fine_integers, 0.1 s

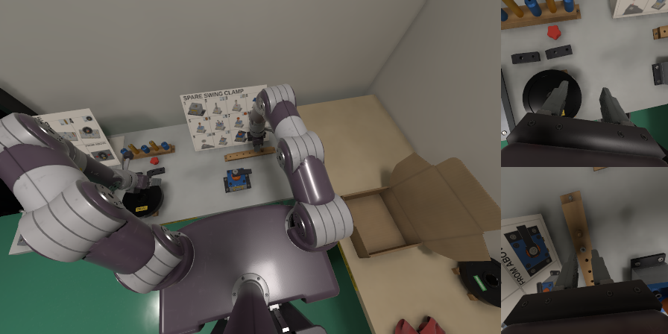R 535 -154 72, 0 0 -100, -100 5 0, 27. L 395 334 172, 36 -14 -92, -35 -94 1, 60. Base. Camera 6 -12 900, 45 -9 -89, -20 -98 0
53455,-15399,7185,21610,-22731,-3,2736,39500,33439,17220,29599,-5374,5921,6043,0,0,0

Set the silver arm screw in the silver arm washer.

53596,-15540,7072,21900,-22465,45,2736,39493,33476,17197,29602,-5375,5920,6043,3,-22,0
